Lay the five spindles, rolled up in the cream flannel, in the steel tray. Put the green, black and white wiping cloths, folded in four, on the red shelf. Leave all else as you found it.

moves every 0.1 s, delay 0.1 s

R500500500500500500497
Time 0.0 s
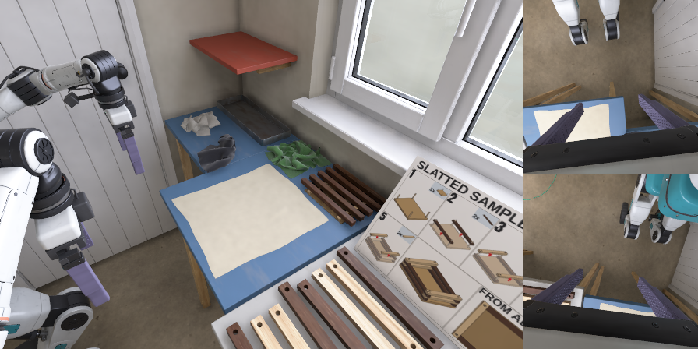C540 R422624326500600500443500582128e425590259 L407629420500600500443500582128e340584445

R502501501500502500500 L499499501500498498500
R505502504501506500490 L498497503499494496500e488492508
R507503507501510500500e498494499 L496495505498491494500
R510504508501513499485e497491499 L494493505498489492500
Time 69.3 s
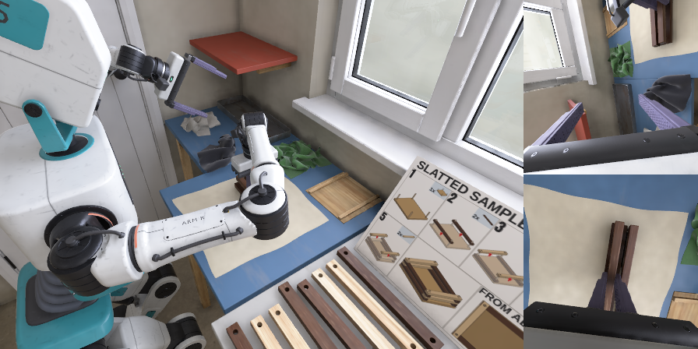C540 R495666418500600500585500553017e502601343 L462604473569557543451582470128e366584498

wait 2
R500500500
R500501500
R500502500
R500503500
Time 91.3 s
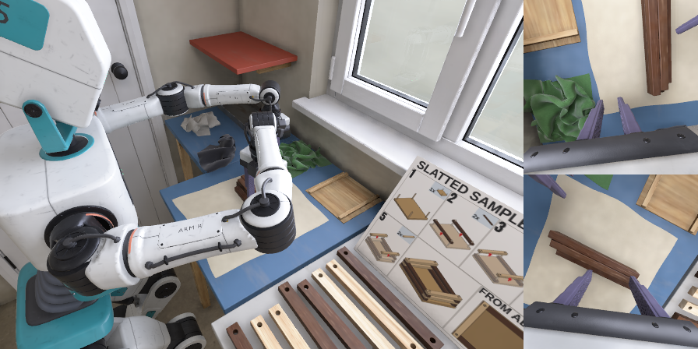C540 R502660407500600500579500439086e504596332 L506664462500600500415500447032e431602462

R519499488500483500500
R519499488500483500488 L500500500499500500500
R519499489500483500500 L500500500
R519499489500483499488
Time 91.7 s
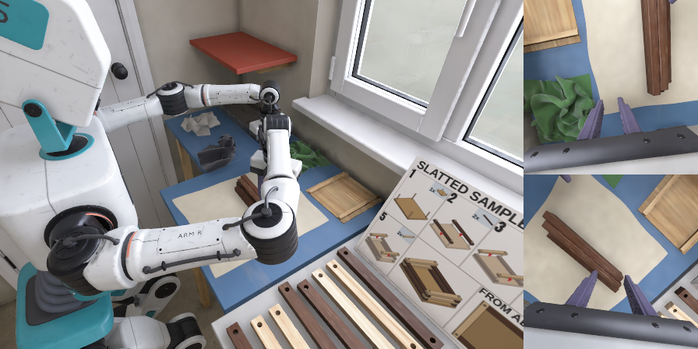C540 R510660402499600500592501461062e504597328 L506664462500600499415500447032e431602463

R519499489500483499500
R519499492499483500497
R519501499499483500500
R519503505500483500497 L501501501
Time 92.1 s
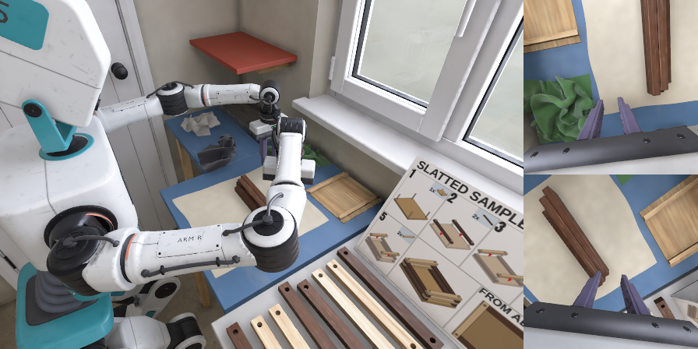C540 R519659398500600500599500487047e505597325 L506664462500600499415500447032e431602463

R519504508500482500500
R519504510500482500496
R519504511500483499500 L501500500
R520504511500483499497 L501500501
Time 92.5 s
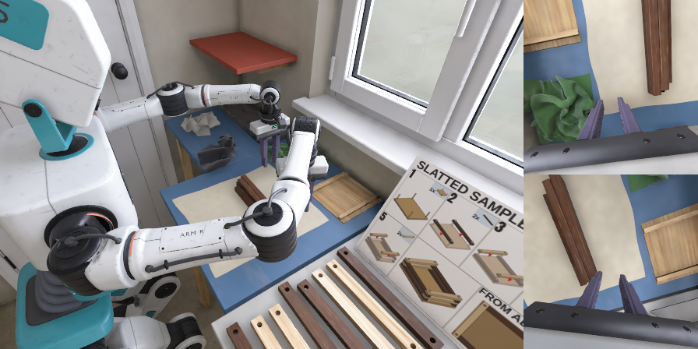C540 R527661402499600499599501513040e504599330 L506664462500600499415500447032e431602462

R520505511500483500500 L501501501
R519505511501483500496
R519505511501483499500 L501501500
R518506510500484499500 L501502500
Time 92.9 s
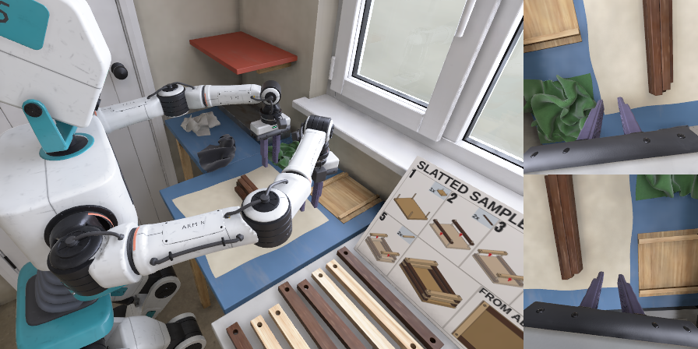C540 R535663407499600500592501538033e503600339 L507664463500600499415500447032e432602461

R514514508500488499500 L500511500
R509521505500492499500 L500519500
R505521503 L500519500
R501516501500499500500 L500514500
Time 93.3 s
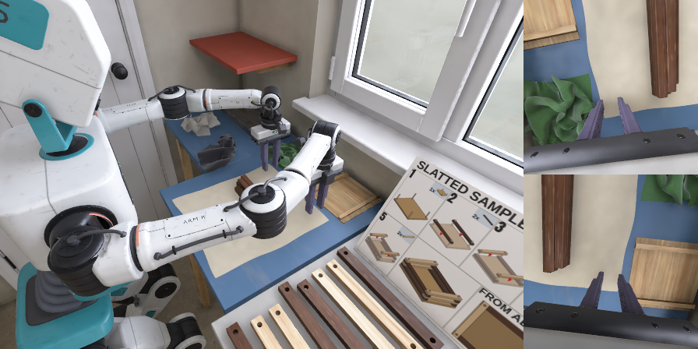C540 R540670410500600500585500553033e501603346 L507670463500600499415500447032e432604461

R500508500 L500508501
hold
hold
hold
R500501500 L500501500
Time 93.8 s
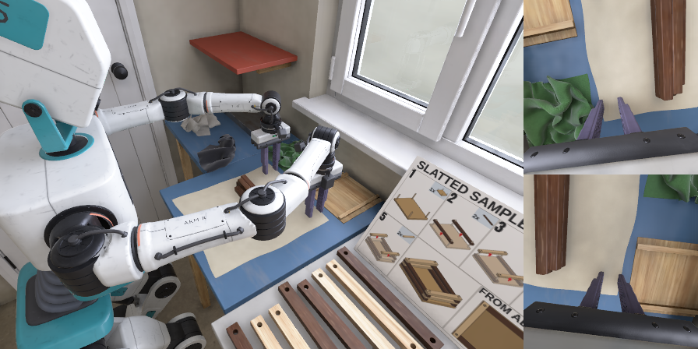C540 R541673410500600499585500553033e501606347 L507673463500600499415500447032e432606461

R500502500 L500502500
R500503500 L500503500
R500503499 L500504500
R500503500 L500504500
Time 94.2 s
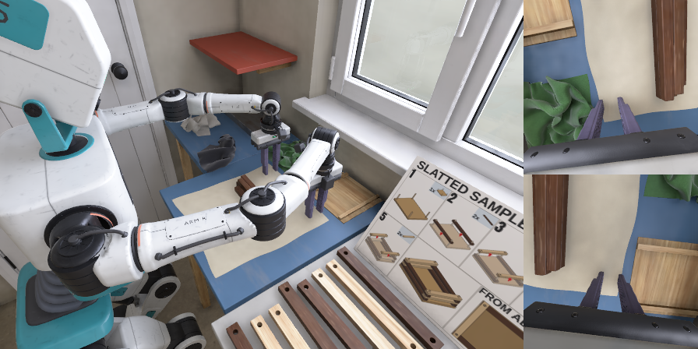C540 R541674410500600500585500553033e501606347 L507674463500600499415500447032e432607462

R500503500 L500504500
R500504500 L500505500
R500504500500500500497
hold
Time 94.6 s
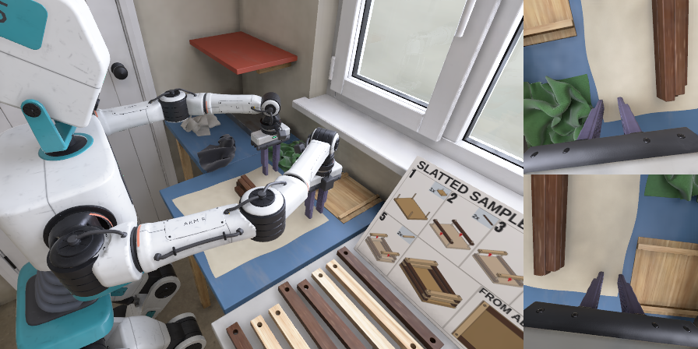C540 R541674410500600500585500553033e501606346 L507674463500600500415500447032e432607462

hold
R500503500500500501496
hold
R500504500500500500503
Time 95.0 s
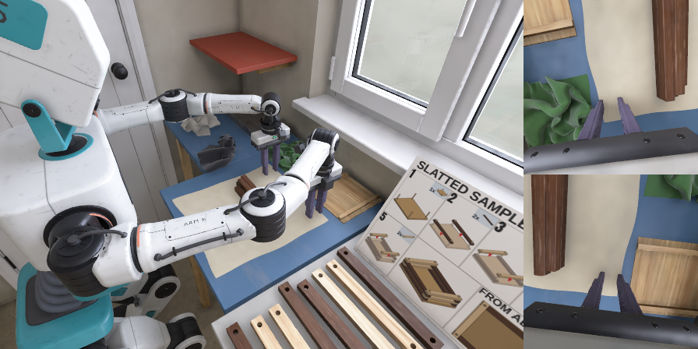C540 R541674410500600500585500553029e501606346 L507674463500600500415500447032e432607462

hold
hold
hold
R500504500499500501496 L500505500500500500495
